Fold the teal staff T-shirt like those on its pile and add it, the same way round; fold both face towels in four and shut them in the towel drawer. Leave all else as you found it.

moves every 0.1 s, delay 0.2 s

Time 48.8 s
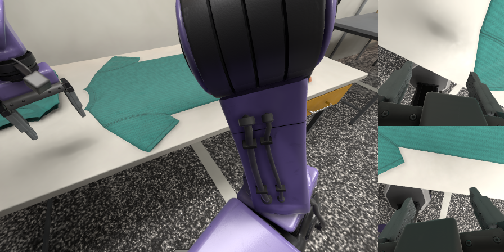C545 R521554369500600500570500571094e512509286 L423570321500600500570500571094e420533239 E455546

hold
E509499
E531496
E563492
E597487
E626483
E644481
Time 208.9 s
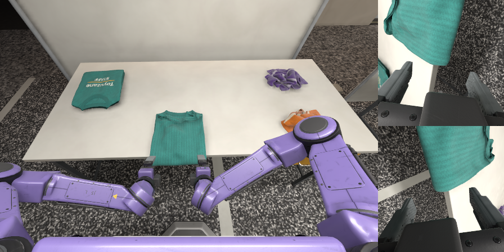C554 R513669317499570572498428570090e582590306 L463669316498570572501572430094e386600279 E500554

R500518499526500501500e481541486 L499517502526501501500e546512532
R501518499526500500500e478538485 L499517501526501501500e541523518
R499517499526499500496e476535484 L500517500526500500495e536531506
R499517499526499500500e479536480 L500517500526500500500e532536497
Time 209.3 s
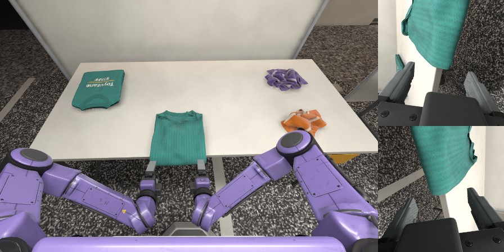C554 R513674317499548588499412548087e576603302 L463675315498548588501588452087e398601290 E500554

R499518499525499501497 L501518500525500500500e529538490
R500519499525500501500e482538473 L501518499525500500500e526539484
R500518498524500501500e481534473 L501517499524500500500e524537481
R500513498518499500500 L501513498518500500500
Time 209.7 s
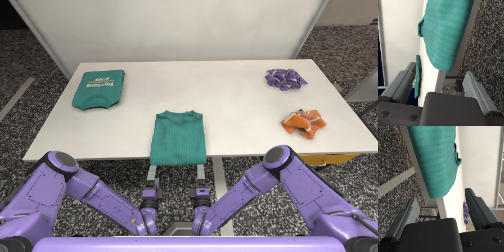C554 R513680317499522598500402522080e569615297 L462680316498522598500598478082e409612291 E500554

R499507498510499500500 L500507499510500500497
L500503499504500501497
hold
hold
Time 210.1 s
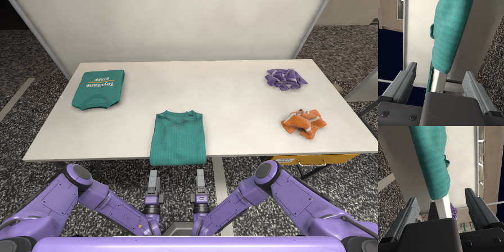C554 R513685316498500600500400500080e564623290 L463685315498500600500600500079e415621286 E500554

hold
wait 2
R500500508 L500500507
R500501516 L500501515e510491513
R500501522 L500501522e516487519
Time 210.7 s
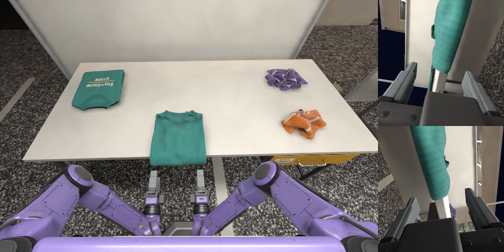C554 R513685316498500600500400500080e564624289 L463685315498499600500600501079e415622286 E500554

R500502525 L499502525e519485521
R500501525e485486512 L500501526e520485520
R499501525e483486512 L500501525e520485519
R499501525e484486511 L499501525e522485518
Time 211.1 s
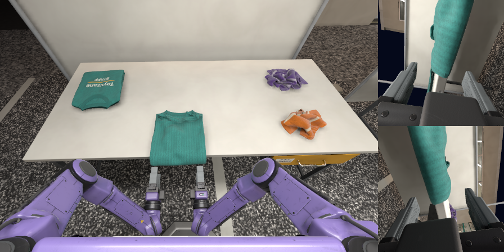C554 R513685322498500600500400500080e562621292 L463685320498499600500600501079e419619290 E500554

R499501525e483487509 L499501525e522485516
R500501525e482486508 L499501526e520486514
R500501524e483487507 L500501524e519487512
R500501518 L500501517
